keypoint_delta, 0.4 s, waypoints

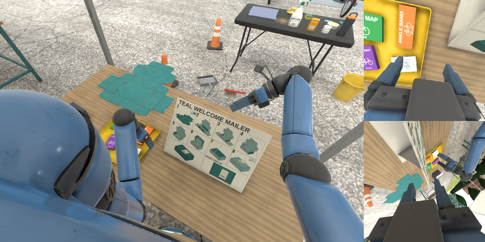R 211 510 483, -75 66 5, -47 -48 -74, 44. L -187 716 450, 11 98 18, 87 -1 -49, 94. Base. Head 32 51. Camera 1627, 0 78 62, 100 0 0

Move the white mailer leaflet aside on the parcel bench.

R472547493498502489501500488 L500500500 B500499500
